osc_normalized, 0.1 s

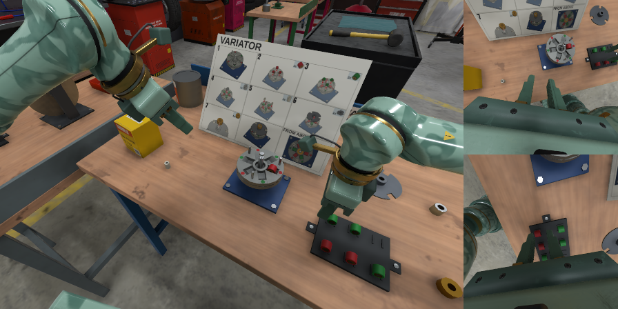R 380 -126 133, 0 2 -100, 96 -27 -1, 25. L 423 195 268, 39 -32 -86, -64 -77 0, 27. Base. Camera 120 19 520, 68 16 -72, 23 -97 0

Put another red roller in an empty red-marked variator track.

[-0.068, -0.067, -0.099, 0.000, 0.000, 0.000, 0.55, 0.000, 0.000, 0.000, 0.000, 0.000, 0.000, 0.52, 0.000, 0.000, 0.000]
